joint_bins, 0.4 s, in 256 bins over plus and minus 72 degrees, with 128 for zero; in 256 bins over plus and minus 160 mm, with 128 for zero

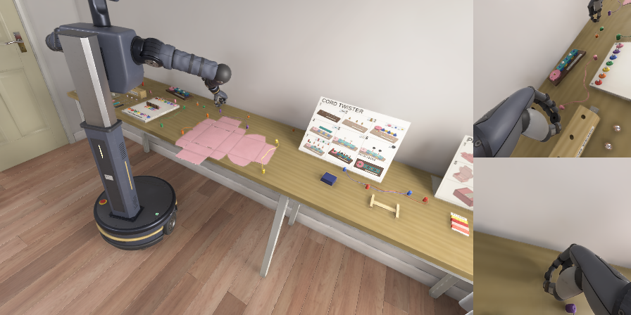R joints 48 72 -78 101 28 -53 99, 515 -434 23, 10 12 -99, 76 -65 0, 9, tips 15 29 124, 15 63 126, 7 44 66, -10 41 59, -22 41 54. L joints 69 57 -82 110 69 -48 10, 520 170 133, 1 0 -100, -70 71 -1, 19, tips 15 -30 125, 24 -63 125, 6 -64 126, -9 -41 62, -21 -39 57. Torso joints 731. Base. Camera -1022 -819 723, 80 12 -59, 20 -98 8

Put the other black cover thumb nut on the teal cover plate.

139 108 123 118 131 86 105 0 128 128 128 128 128 128 128 128 128 128 128 128 128 128 128 128 128 128 128 128 128 128 10 128 128 128 128 128 128 128 128 128 128 128 128 128 128 128 128 128 128 128
